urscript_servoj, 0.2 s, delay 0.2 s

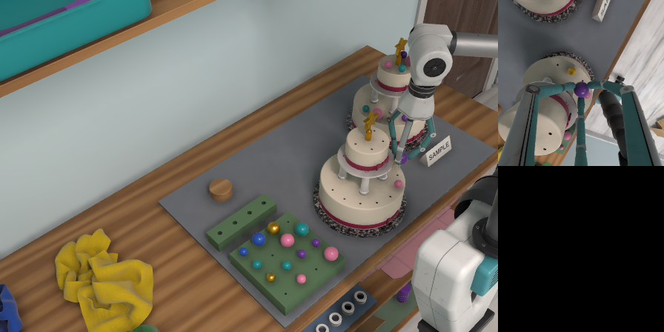R joints 124 76 -106 127 -76 93 59, 359 -267 173, 4 5 -100, -99 15 -3, 28, tips 0 -20 200, 18 10 199, -17 10 199. Torso joints 313. Camera -177 645 1158, 56 -44 -71, -65 -76 -4
servoj([2.1676, 1.3352, -1.8445, 2.2120, -1.3266, 1.6315, 1.0250])
rq_move(215)
set_thumb([0.000, -0.020, 0.200])
set_index([0.018, 0.010, 0.199])
set_middle([-0.017, 0.010, 0.199])
set_torso([0.313])

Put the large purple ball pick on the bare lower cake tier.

servoj([2.1528, 1.3395, -1.8509, 2.2207, -1.3477, 1.6156, 1.0271])
rq_move(236)
set_thumb([0.000, -0.016, 0.199])
set_index([0.014, 0.008, 0.198])
set_middle([-0.013, 0.008, 0.198])
